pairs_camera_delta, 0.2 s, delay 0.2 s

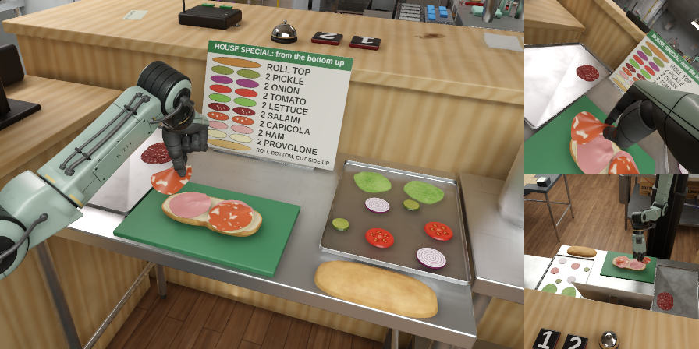R -173 -20 914, -4 83 55, 13 -54 83, 0, tips 18 40 148, 24 59 149, 8 54 76, -13 52 67. Base. Camera 609, 4 -84 -54

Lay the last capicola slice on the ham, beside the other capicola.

position x=+30 y=+44 z=-8 rotation rx=-0.6 ry=+0.1 rz=-0.1 grip=+1 thumb thumb_x=+2 thumb_y=+10 thumb_z=-3 index index_x=+1 index_y=-9 index_z=-3 middle middle_x=+0 middle_y=+0 middle_z=+1 ring ring_x=+0 ring_y=-1 ring_z=+0
